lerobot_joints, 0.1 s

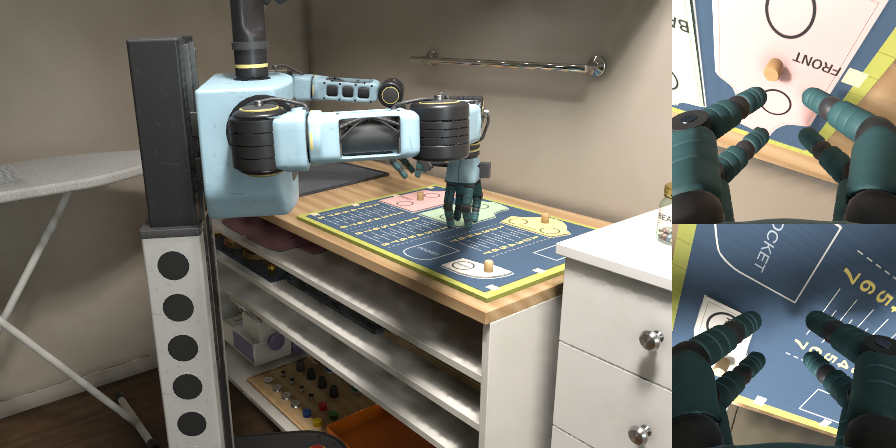R joints 91 7 -94 80 92 -86 13, 465 44 88, 0 0 -100, 50 86 0, 32, tips 19 -24 131, 19 24 131, -19 24 131, -19 -24 131. L joints 67 94 -71 107 85 -70 -30, 446 479 91, 28 2 -96, -70 69 -19, 25, tips 19 21 131, 19 -21 131, -19 -20 131, -19 20 131. Torso joints 595. Base. Camera 116 -1238 506, 6 95 -31, 100 -8 -4
{"right_j1.pos": 91.1, "right_j2.pos": 6.8, "right_j3.pos": -93.8, "right_j4.pos": 79.7, "right_j5.pos": 91.7, "right_j6.pos": -86.3, "right_j7.pos": 12.9, "right_grip.pos": 29, "right_thumb_x.pos": 18.6, "right_thumb_y.pos": -24.4, "right_thumb_z.pos": 131.4, "right_index_x.pos": 18.6, "right_index_y.pos": 24.0, "right_index_z.pos": 131.1, "right_middle_x.pos": -18.6, "right_middle_y.pos": 24.0, "right_middle_z.pos": 131.1, "right_ring_x.pos": -18.6, "right_ring_y.pos": -23.8, "right_ring_z.pos": 130.6, "left_j1.pos": 67.1, "left_j2.pos": 94.1, "left_j3.pos": -71.4, "left_j4.pos": 106.6, "left_j5.pos": 85.1, "left_j6.pos": -69.8, "left_j7.pos": -29.7, "left_grip.pos": 22, "left_thumb_x.pos": 18.6, "left_thumb_y.pos": 20.8, "left_thumb_z.pos": 130.6, "left_index_x.pos": 18.6, "left_index_y.pos": -20.5, "left_index_z.pos": 130.9, "left_middle_x.pos": -18.6, "left_middle_y.pos": -20.2, "left_middle_z.pos": 130.6, "left_ring_x.pos": -18.6, "left_ring_y.pos": 20.3, "left_ring_z.pos": 131.0, "t1.pos": 595.0, "forward.pos": 0.0, "left.pos": 0.0, "turn_left.pos": 0.0}

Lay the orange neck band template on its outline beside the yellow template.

{"right_j1.pos": 91.1, "right_j2.pos": 6.8, "right_j3.pos": -93.8, "right_j4.pos": 79.6, "right_j5.pos": 91.7, "right_j6.pos": -86.3, "right_j7.pos": 12.9, "right_grip.pos": 29, "right_thumb_x.pos": 18.6, "right_thumb_y.pos": -24.3, "right_thumb_z.pos": 131.4, "right_index_x.pos": 18.6, "right_index_y.pos": 24.2, "right_index_z.pos": 130.7, "right_middle_x.pos": -18.6, "right_middle_y.pos": 24.2, "right_middle_z.pos": 130.7, "right_ring_x.pos": -18.6, "right_ring_y.pos": -24.2, "right_ring_z.pos": 130.7, "left_j1.pos": 65.7, "left_j2.pos": 97.3, "left_j3.pos": -71.9, "left_j4.pos": 95.0, "left_j5.pos": 91.0, "left_j6.pos": -64.4, "left_j7.pos": -61.1, "left_grip.pos": 22, "left_thumb_x.pos": 18.6, "left_thumb_y.pos": 21.4, "left_thumb_z.pos": 130.6, "left_index_x.pos": 18.6, "left_index_y.pos": -20.6, "left_index_z.pos": 130.9, "left_middle_x.pos": -18.6, "left_middle_y.pos": -20.5, "left_middle_z.pos": 130.7, "left_ring_x.pos": -18.6, "left_ring_y.pos": 20.5, "left_ring_z.pos": 131.1, "t1.pos": 595.0, "forward.pos": -0.2, "left.pos": 0.2, "turn_left.pos": 0.0}
